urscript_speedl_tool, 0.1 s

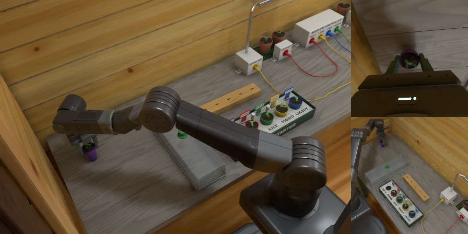R -398 1013 801, 0 100 0, 85 0 52, 52. Base. Camera 1077, -4 73 68, 100 6 0

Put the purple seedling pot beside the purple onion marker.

speedl(in_tool([-0.014, 0.020, -0.164, 0.00, 0.00, 0.00]), a=5)
rq_move(139)
set_base([0.000, 0.000, 0.00])
